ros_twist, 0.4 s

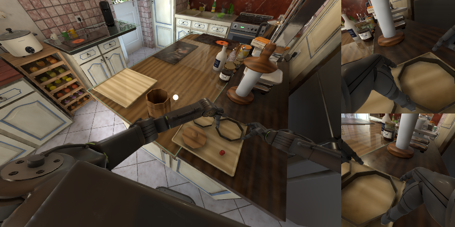R 543 -270 55, 12 44 -89, 97 -25 0, 60, tips 12 -10 103, 13 89 104, 5 36 62, -8 34 56, -18 33 50. L 578 -137 56, -12 -44 -89, -97 26 0, 61, tips 13 11 103, 13 -89 104, 5 -37 63, -9 -34 56, -18 -33 50. Base. Head 18 52. Camera 126 21 611, 58 19 -79, 31 -95 0

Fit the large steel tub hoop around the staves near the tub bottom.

right_twist: {linear: {x: -0.001, y: 0.002, z: 0.000}, angular: {x: 0.00, y: 0.00, z: 0.00}}
right_gripper: {position: 0.061}
right_thumb: {thumb_x: 0.000, thumb_y: 0.000, thumb_z: 0.000}
right_index: {index_x: 0.000, index_y: 0.000, index_z: 0.000}
right_middle: {middle_x: 0.000, middle_y: 0.000, middle_z: 0.000}
right_ring: {ring_x: 0.000, ring_y: 0.000, ring_z: 0.000}
right_little: {little_x: 0.000, little_y: 0.000, little_z: 0.000}
left_twist: {linear: {x: 0.000, y: 0.004, z: 0.000}, angular: {x: 0.00, y: 0.00, z: 0.00}}
left_gripper: {position: 0.061}
left_thumb: {thumb_x: 0.000, thumb_y: 0.000, thumb_z: 0.000}
left_index: {index_x: 0.000, index_y: 0.000, index_z: 0.000}
left_middle: {middle_x: 0.000, middle_y: 0.000, middle_z: 0.000}
left_ring: {ring_x: 0.000, ring_y: 0.000, ring_z: 0.000}
left_little: {little_x: 0.000, little_y: 0.000, little_z: 0.000}
cmd_vel: {linear: {x: 0.000, y: 0.000}, angular: {z: 0.000}}
head: {pan: 0.00, tilt: 0.00}
